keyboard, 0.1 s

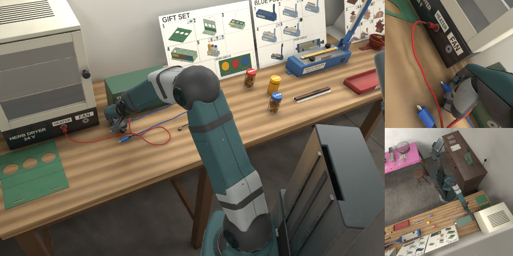R -218 862 850, 8 99 9, -75 0 66, 1, tips 18 35 105, 19 57 107, 6 43 68. Base. Camera 858, 4 70 71, 100 -6 0

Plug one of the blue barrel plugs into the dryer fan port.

> a1 f1 s2 k1 e1 j1 x1 thumb 0 -2 1 index 0 1 1
